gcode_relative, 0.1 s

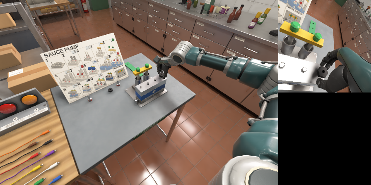R 590 -376 988, -1 1 -100, 99 -11 -1, 31, tips 16 24 124, 25 70 125, 7 69 125, -9 40 60, -22 40 55. Base. Head -23 49. Camera 125 -37 1471, 61 -25 -75, -39 -92 0

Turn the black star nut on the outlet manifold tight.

G91 G1 X0.5 Y0.4 Z0.2 A0.0 B-0.5 C5.2 S27.9
M100 (thumb) -0.1 5.0 0.0
M100 (index) 0.0 1.0 0.0
M100 (middle) 0.0 -3.7 0.1
M100 (ring) -1.0 -0.1 5.0
M100 (little) 0.9 -0.8 3.9
